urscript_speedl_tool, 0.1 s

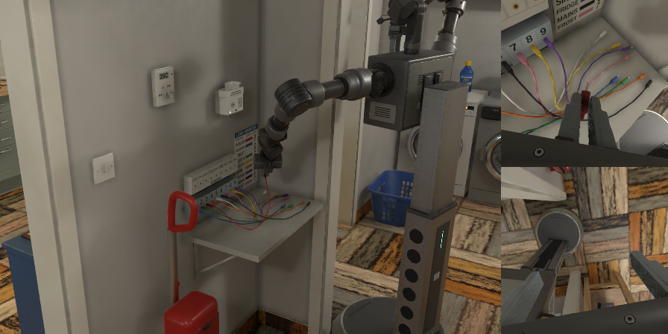R 660 300 2427, 0 100 0, 45 0 89, 110. L 63 744 2017, -8 77 64, 99 0 12, 11. Base. Camera 966, 0 34 94, 100 0 0

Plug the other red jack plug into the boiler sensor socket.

speedl(in_tool([0.000, 0.000, 0.000, 0.00, 0.00, 0.00]), a=5) # right
rq_move(0) # right
speedl(in_tool([-0.043, -0.208, -0.075, 0.47, 0.01, -0.52]), a=5) # left
rq_move(254) # left
set_base([0.000, 0.000, 0.00])
